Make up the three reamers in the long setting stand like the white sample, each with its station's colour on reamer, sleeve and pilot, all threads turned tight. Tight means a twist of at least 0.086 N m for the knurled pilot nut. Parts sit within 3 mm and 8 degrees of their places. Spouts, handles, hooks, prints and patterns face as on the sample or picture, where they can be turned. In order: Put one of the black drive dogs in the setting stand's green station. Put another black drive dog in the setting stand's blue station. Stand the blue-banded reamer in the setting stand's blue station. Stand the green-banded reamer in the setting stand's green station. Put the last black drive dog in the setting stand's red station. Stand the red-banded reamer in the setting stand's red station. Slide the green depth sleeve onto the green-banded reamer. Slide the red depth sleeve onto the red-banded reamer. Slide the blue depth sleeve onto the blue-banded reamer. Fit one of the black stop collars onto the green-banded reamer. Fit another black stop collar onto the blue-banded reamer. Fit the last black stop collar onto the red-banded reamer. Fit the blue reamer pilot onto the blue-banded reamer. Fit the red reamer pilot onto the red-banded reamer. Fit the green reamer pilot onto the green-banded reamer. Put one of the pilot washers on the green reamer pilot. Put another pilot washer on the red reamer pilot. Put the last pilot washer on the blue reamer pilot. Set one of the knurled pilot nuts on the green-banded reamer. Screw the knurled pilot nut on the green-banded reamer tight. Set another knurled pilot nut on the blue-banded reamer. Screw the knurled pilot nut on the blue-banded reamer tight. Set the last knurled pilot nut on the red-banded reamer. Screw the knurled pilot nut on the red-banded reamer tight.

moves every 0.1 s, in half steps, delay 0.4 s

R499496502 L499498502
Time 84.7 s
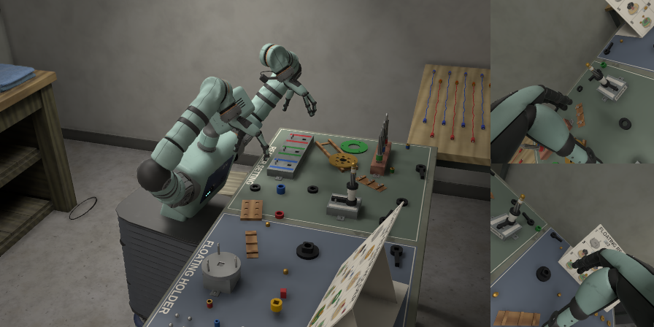C529 R497689605500600500589500455080t513490603i518589604m503590605e430687575 L537692683500600500411500545081t513510603i518411604m503410605e533682759

hold
R501498502502502499500
R502498501506504498500
R507498502509504496500
R514500505515506494500e501502498
R518500504519510495500e502502499
R520498505523514494500e503504497
R525498508529516490500e505506497
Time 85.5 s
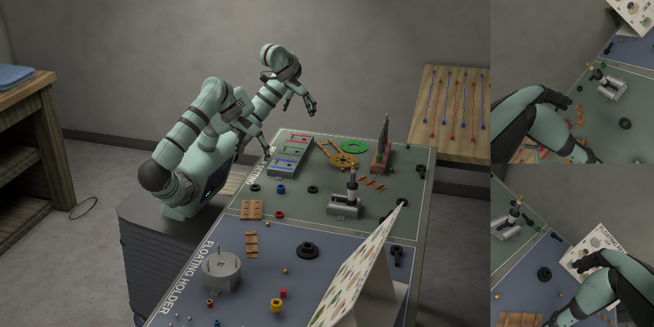C529 R498689605501600503588501453080t513490603i518589604m503590605e431687575 L537692683500600500411500545081t513510603i518411604m503410605e533682759

R527496509535516491500e505506495
R532496510539520490500e505506495
R536494509545524490500e505506495
R538492511553526490500e506510492
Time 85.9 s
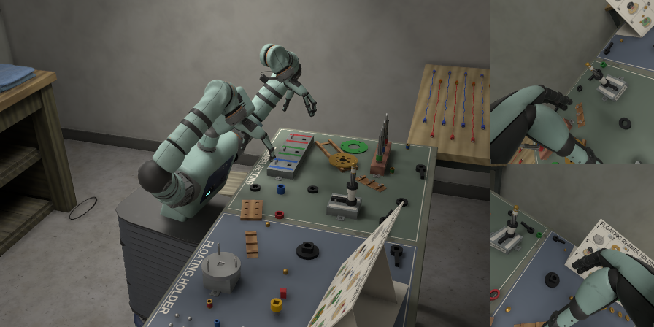C529 R503689606507597522583506445080t513490603i518589604m503590605e431688574 L537692683500600500411500545081t513510603i518411604m503410605e533682759

R542486510560530491500e506510492
R546480509568534490500e504508493 L498496501
R549474504575538493500e504510493
R549470499584540497500e506512492
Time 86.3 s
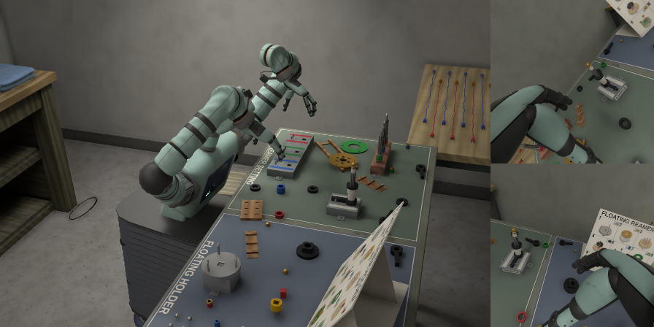C529 R512688609520584551574522436080t513490603i518589604m503590605e432690573 L537692683500600500411500545081t513510603i518411604m503410605e533682759

R551464491591542499500e506512492
R553456480598546501500e506512492
R553452465607548505500e506512492
R553450449616548507500e504512493
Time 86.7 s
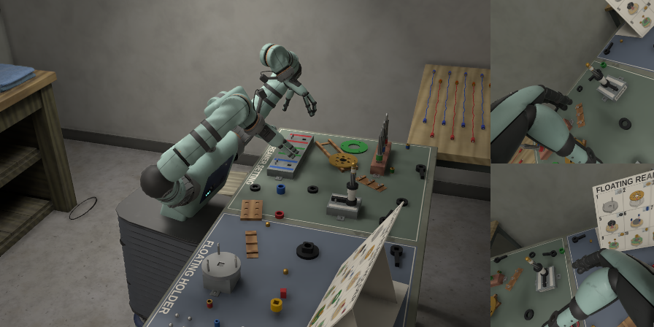C529 R523682611541544580557556440080t513490603i518589604m503590605e433691571 L537692683500600500411500545081t513510603i518411604m503410605e533682759

R553446434621548503500e504512491
R549444425619544496500e504514491
R537440430605538483500e502512493
R523440444581534468500e500510494
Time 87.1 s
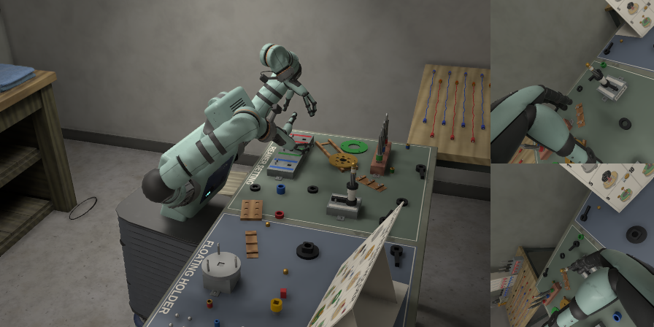C529 R537670603569483571539591484080t513490603i518589604m503590605e434694570 L537692683500600500411500545081t513510603i518411604m503410605e533682758

R508438459562530459500e499506496
R493440465556526454500
R478444464554522453500
R467452459553520451500e501508496
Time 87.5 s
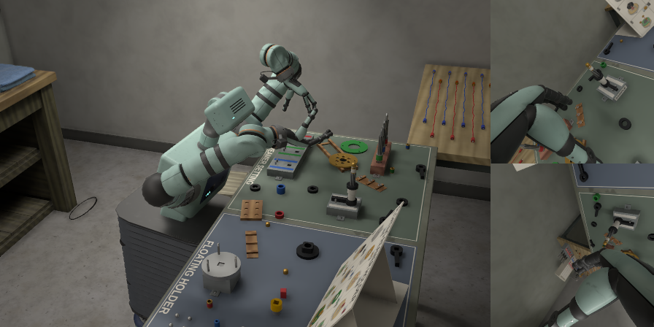C529 R546658588578442523548580537080t513490603i518589604m503590605e434696569 L537692683500600500411500545081t513510603i518411604m503410605e533682758

R455460456553520449500e501506496
R445468457552518447500e503504497
R446474458548522446500e515500500
R458478459543528450500e535492505
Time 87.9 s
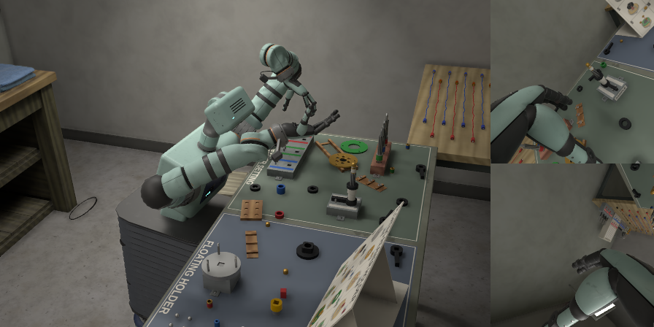C529 R543646577555419479576539552080t513490603i518589604m503590605e433697568 L537692683500600500411500545081t513510603i518411604m503410605e533682759

R480484462539538459500e557480514
R494494470537548469500e578474523
R504510482538554480500e589476530
R504522493541556489500e592480536
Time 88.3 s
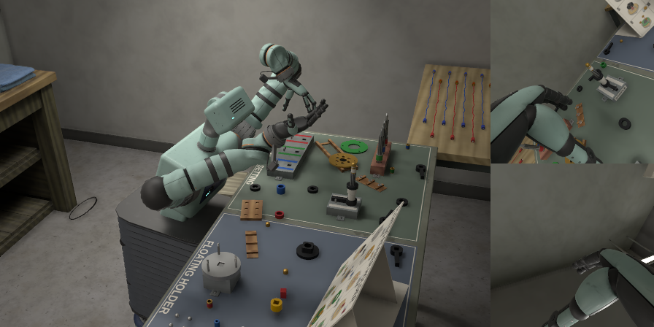C529 R532640565517421442589487544080t513490603i518589604m503590605e433698568 L536692683500600500411500545081t513510603i518411604m503410605e533682759

R503526495554544500500e580484537
R500520485571512504500e547484529
R498514476584476498500
R493520475590456487500
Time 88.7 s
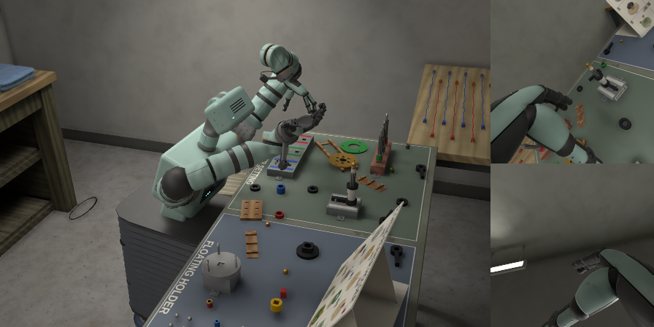C529 R530643556473445421592461496080t513490603i518589604m503590605e451692574 L537692683500600500411500545081t513510603i518411604m503410605e533682758

R492540477591460478500
R491562482591476476500
R490574486588490481500
R486574495583498484500
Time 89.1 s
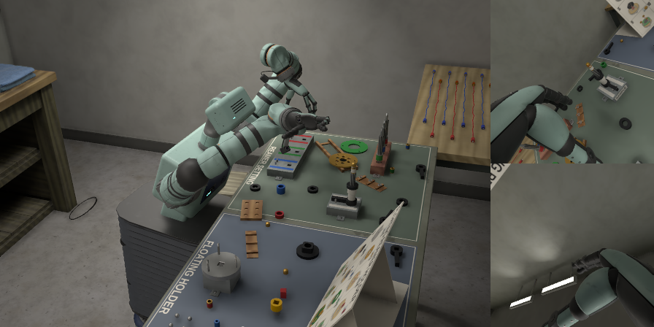C529 R530650551482499402593468484080t513490603i518589604m503590605e454690577 L537692683500600500411500545081t513510603i518411604m503410605e533682759

R483566507577500488500
R481556515570502492500
R480546520563502496500e504512493
R483536521557500497500e506514492
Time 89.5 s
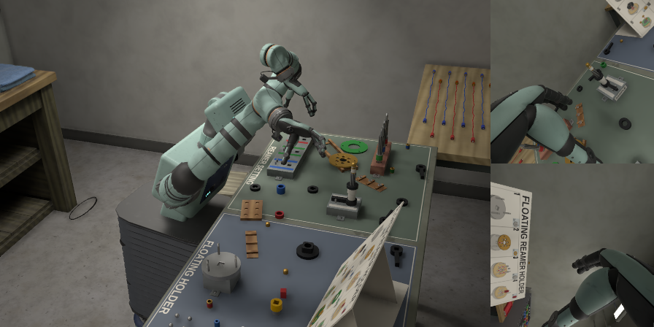C529 R529667548497562421591468472080t513490603i518589604m503590605e452692575 L537692683500600500411500545081t513510603i518411604m503410605e533682758

R485528521551500497500e504512493
R485520521543502499500e503510495
R483514521537500499500e503508495
R484510519531500500500e503508495
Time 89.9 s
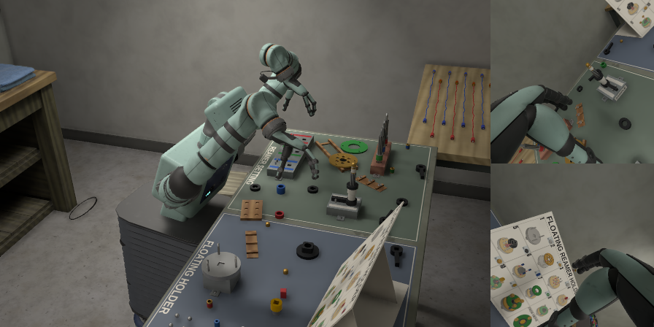C529 R525680553500591459589482459080t513490603i518589604m503590605e451694573 L537692683500600500411500545081t513510603i518411604m503410605e533682759

R488506516525500502500e508506498
R491502513521500501500
R492502510515500500500
R494498508510500499500
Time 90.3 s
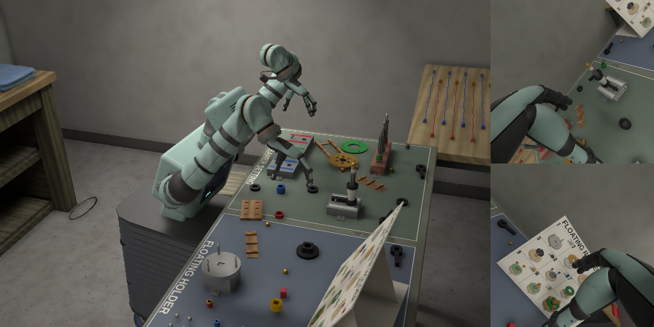C529 R522684558500599487589494455080t513490603i518589604m503590605e451695571 L537692683500600500411500545081t513510603i518411604m503410605e533682759

R495498505
hold
hold
hold
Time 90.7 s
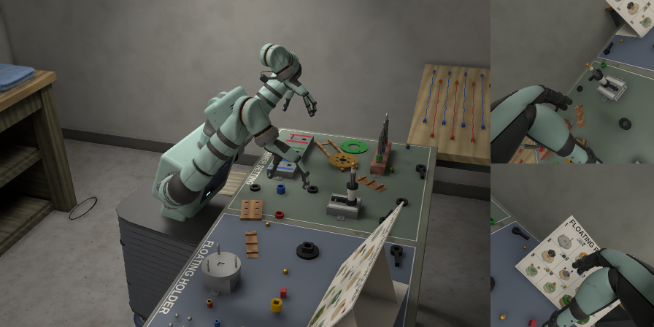C529 R521685560500600499589500454080t513490603i518589604m503590605e451696571 L537692683500600500411500545081t513510603i518411604m503410605e533682759

hold
R497494505
hold
R497494505
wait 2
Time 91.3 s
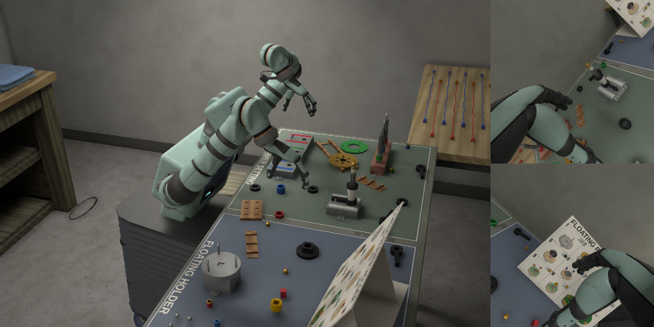C529 R520685560500600500589500454080t513490603i518589604m503590605e450695571 L537692683500600500411500545081t513510603i518411604m503410605e533682759

hold
hold
Li501500500
Li502500500m501500500
Lm502500500
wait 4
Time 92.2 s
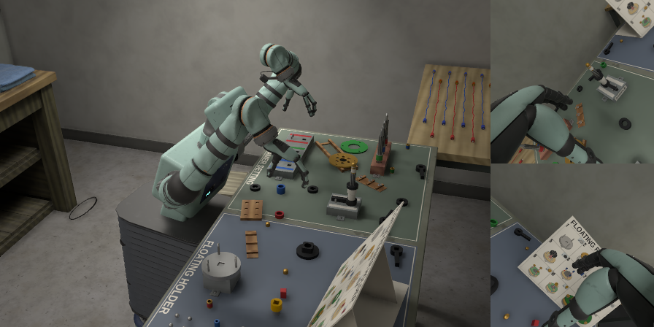C529 R520685560500600500589500454080t513490603i518589604m503590605e450695571 L537692683500600500411500545081t513510603i520411604m505410605e533682759

hold
R495488503 L495490503e496494501
R493474504e499480504 L493478504499500498500e487476507
R491460506499500498500e494464508 L491462506e482460511
R489450507e492452510 L491452506e478450512
R493446504498500499500e498448515 L493446506e479446508
R499446502e502446516 L497446503e483446505
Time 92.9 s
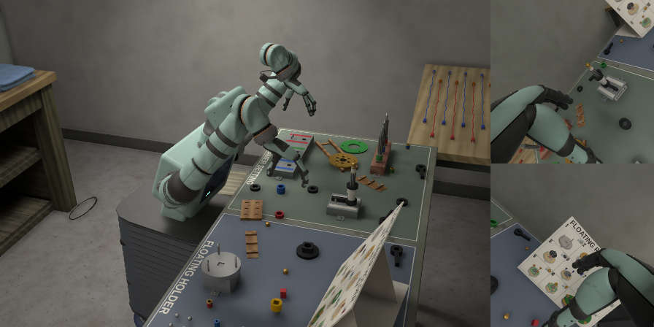C529 R520682560500600500589500454080t513490603i518589604m503590605e450693572 L536690683501600500411500545081t513510603i520411604m505410605e531679759

R501454502e502452514 L502454499e487452505
R500458500e499456513 L502460499498500499500e489456505
R501462502e499458511 L501462502e491458506
R499462502e498458509 L499460502e491456504
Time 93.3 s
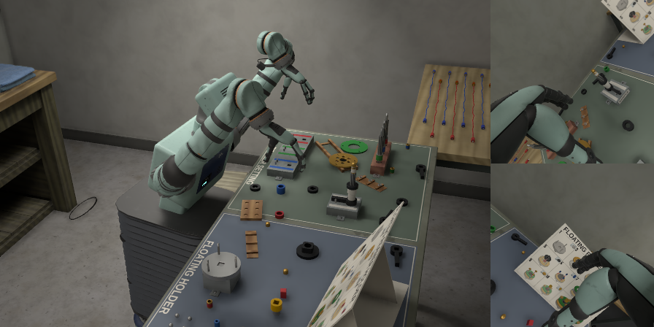C529 R518671561501600499589499454080t513490603i518589604m503590605e448681575 L535679684501600500411501545081t513510603i520411604m505410605e526667762

R499458502e501456510 L499458502500500500500e490454503
R499456502e504454514 L499456502e490454501
R501458502e504456514 L500458500e490456501
R502462501500500500500e505460513 L500462500e492458500
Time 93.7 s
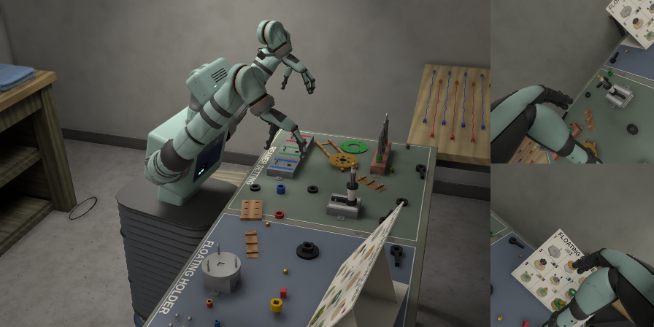C529 R519662561501600499589499454080t513490603i518589604m503590605e447671578 L535670684502600499411502545081t513510603i520411604m505410605e523657763

R500462500e505460511 L502462499e492458502
R500462500e505460511 L502462501e494458500
R500462500500500500500e508460514 L501460502501500502500e494458500
R502466501e507464513 L501466502e496462499
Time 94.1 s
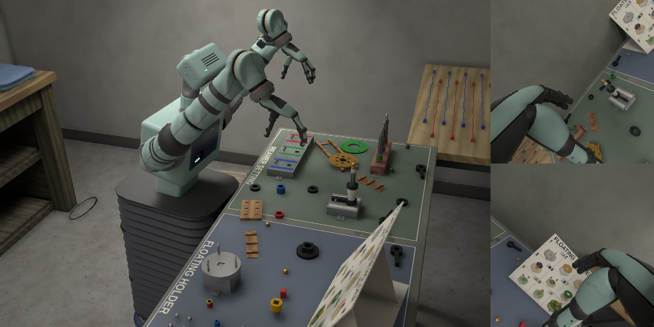C529 R519654561501600499589499454080t513490603i518589604m503590605e447664580 L535662684501600500411501545081t513510603i520411604m505410605e520649764

R502478501501500502500e503472505 L502476499e499466502
R502490501e504488501 L502490499e500480500
R502498499
R500500500
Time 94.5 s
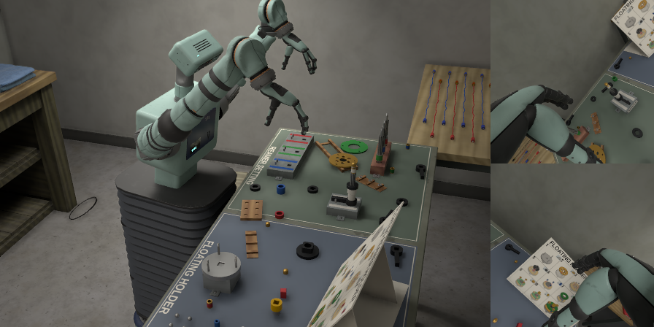C529 R519647561501600500589499454080t513490603i518589604m503590605e447655582 L536654684500600500411500546081t513510603i520411604m505410605e518639764

L500494500
hold
hold
B501495499
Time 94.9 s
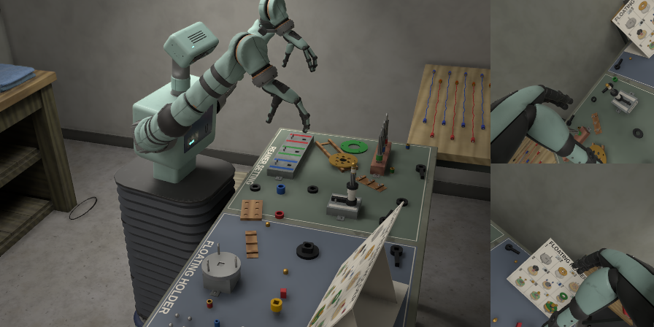C529 R520646560499600500589500454080t513490603i518589604m503590605e448651583 L537653683500600500411500546081t513510603i520411604m505410605e518635764

B503485495
L497496497 B505472491
B507460487
B509450484
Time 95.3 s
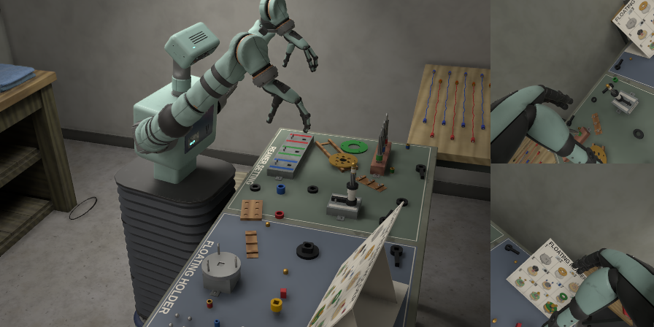C529 R520645560500600500589500454080t513490603i518589604m503590605e447651582 L536653683500600500411500546081t513510603i520411604m505410605e518635764

B510444482
B510440480
B510440480
B509444482
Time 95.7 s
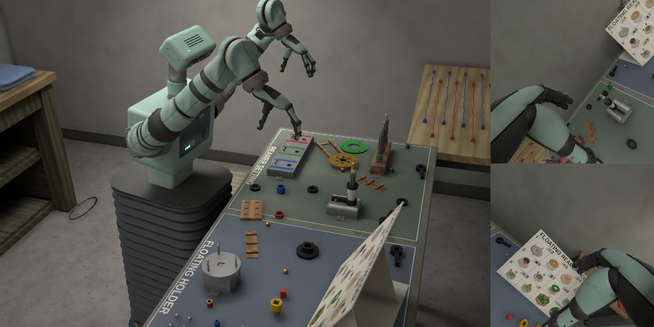C529 R510645541500600500587500451080t513490603i518589604m503590605e438651565 L531653663500600500413500549081t513510603i520411604m505410605e515634744

B508451484
B507460487
B505471491
B503485495
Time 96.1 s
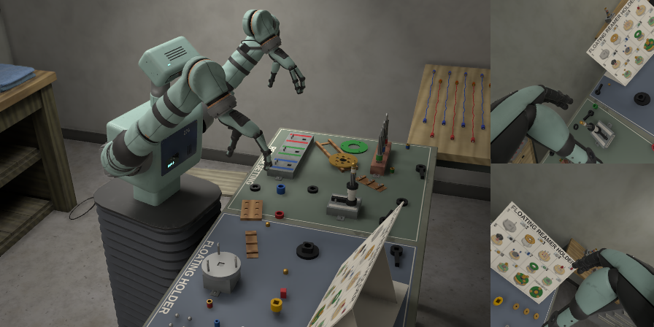C529 R494645513500600500585500447080t513490603i518589604m503590605e426651546 L521653634500600500415500553081t513510603i520411604m505410605e511635722

B502493497
B504489496
B507476492
B511464488
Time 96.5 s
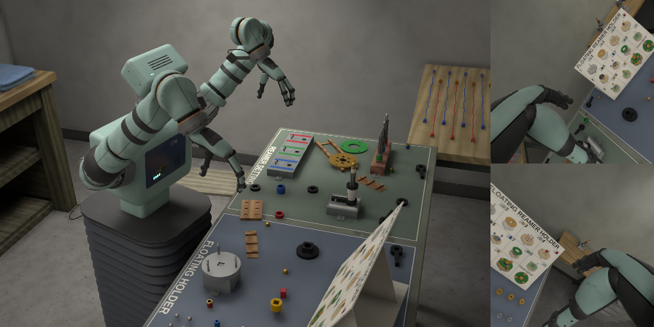C529 R482646495500600501583500444080t513490603i518589604m503590605e413651528 L514653615501600501417500556081t513510603i520411604m505410605e506635700

B514453484
B516446482
B517442481
B518441480
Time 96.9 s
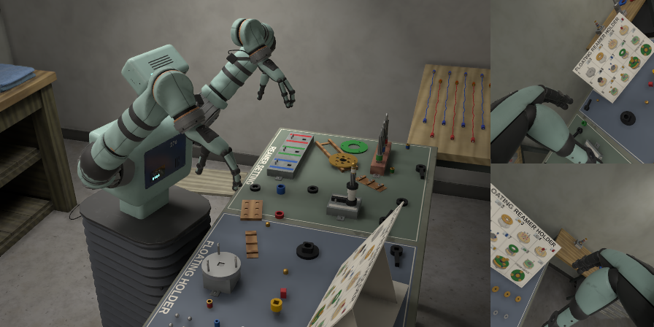C529 R478644489499600499581500442080t513490603i518589604m503590605e408651519 L512653608500600499419501558081t513510603i520411604m505410605e504635687

B517443481
B515449483
B513457485
B510467488
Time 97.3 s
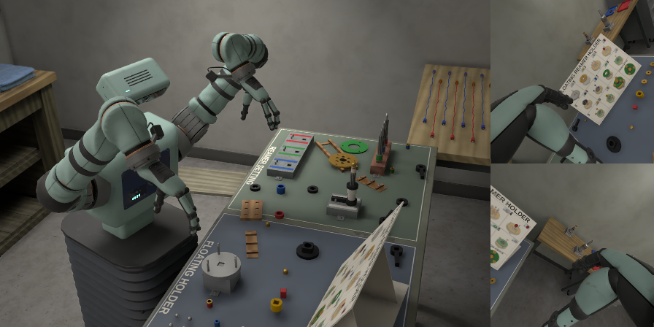C529 R458646456500600500578500437080t513490603i518589604m503590605e392651494 L500653573501600500422500563081t513510603i520411604m505410605e498635657

B506478493
hold
hold
hold
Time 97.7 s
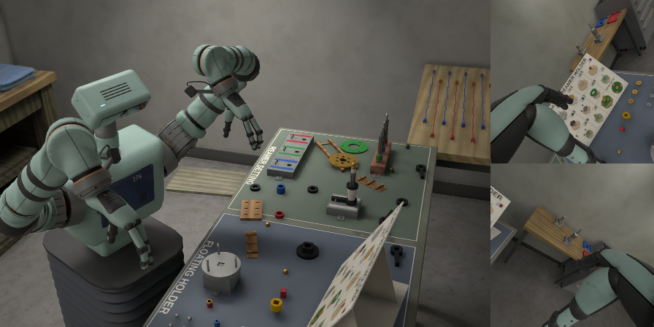C529 R443646434500600501575500434080t513490603i518589604m503590605e379651476 L489653549501600500425500566081t513510603i520411604m505410605e492635635

hold
hold
hold
hold
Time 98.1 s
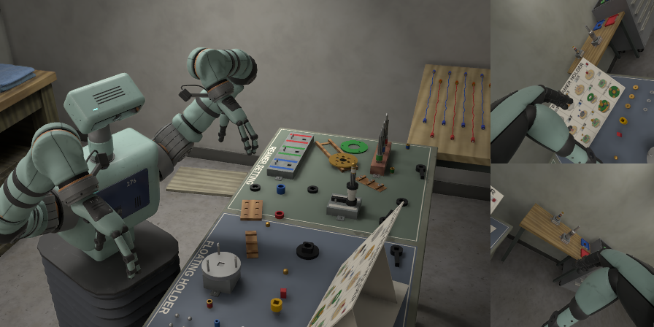C529 R442644435500600500575500433080t513490603i518589604m503590605e377651474 L489653550500600499425501567081t513510603i520411604m505410605e492635633

hold
hold
hold
L513508511500498500500t500498501i500505501m500503500
